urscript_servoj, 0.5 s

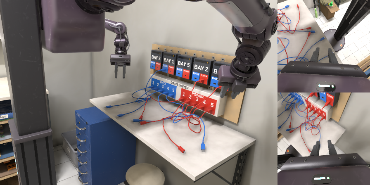R joints 79 98 -94 109 -43 18 59, 454 -393 241, 44 43 -79, 71 -71 0, 27. L joints 78 61 -97 103 -69 27 7, 373 187 185, -33 -51 -80, -83 56 -1, 30. Torso joints 860. Base. Camera -198 -737 453, 58 75 -31, 80 -59 5
servoj([1.3837, 1.7171, -1.6461, 1.8987, -0.7547, 0.3105, 1.0307]) # right
rq_move(193) # right
servoj([1.3625, 1.0695, -1.6870, 1.7929, -1.2097, 0.4783, 0.1222]) # left
rq_move(186) # left
set_torso([0.860])
set_base([0.000, 0.000, 0.0000])

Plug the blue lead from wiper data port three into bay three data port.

servoj([1.4111, 1.7162, -1.6813, 1.8963, -0.7499, 0.3073, 1.0251]) # right
servoj([1.6318, 0.7681, -2.1126, 1.6714, -1.2673, 0.6164, -0.3527]) # left
set_torso([0.864])
set_base([0.000, 0.000, 0.0001])
